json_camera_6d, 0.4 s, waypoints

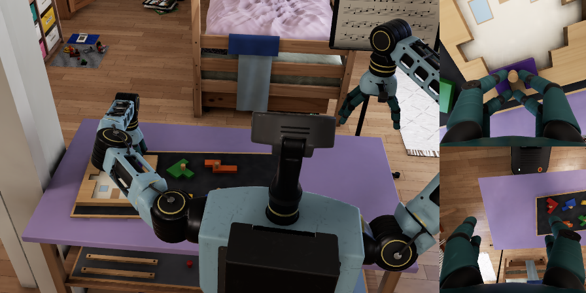R 374 -72 1173, -1 77 63, -99 -10 11, 112, tips 19 -66 131, 19 66 131, -19 66 131, -19 -66 131. L -300 41 1600, -5 80 60, -94 -24 24, 14, tips 18 15 131, 19 -15 131, -19 -8 128, -19 8 128. Base. Camera 1860, 1 -77 -64
{"right": {"position": [0.374, -0.072, 1.173], "rotation": [-0.147, 0.626, -0.766, -0.989, -0.103, 0.106], "gripper": 0.112, "thumb": [0.019, -0.066, 0.131], "index": [0.019, 0.066, 0.131], "middle": [-0.019, 0.066, 0.131], "ring": [-0.019, -0.066, 0.131]}, "left": {"position": [-0.300, 0.041, 1.600], "rotation": [-0.333, 0.552, -0.764, -0.942, -0.236, 0.240], "gripper": 0.014, "thumb": [0.018, 0.015, 0.131], "index": [0.019, -0.015, 0.131], "middle": [-0.019, -0.008, 0.128], "ring": [-0.019, 0.008, 0.128]}, "base": [0.000, 0.000, 0.000]}

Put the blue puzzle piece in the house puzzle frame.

{"right": {"position": [0.374, -0.072, 1.173], "rotation": [-0.147, 0.627, -0.765, -0.989, -0.102, 0.106], "gripper": 0.112, "thumb": [0.019, -0.066, 0.131], "index": [0.019, 0.066, 0.131], "middle": [-0.019, 0.066, 0.131], "ring": [-0.019, -0.066, 0.131]}, "left": {"position": [-0.253, 0.029, 1.566], "rotation": [-0.308, 0.568, -0.763, -0.950, -0.218, 0.221], "gripper": 0.044, "thumb": [0.018, 0.030, 0.131], "index": [0.019, -0.030, 0.130], "middle": [-0.019, -0.029, 0.131], "ring": [-0.019, 0.028, 0.130]}, "base": [0.000, 0.000, 0.000]}
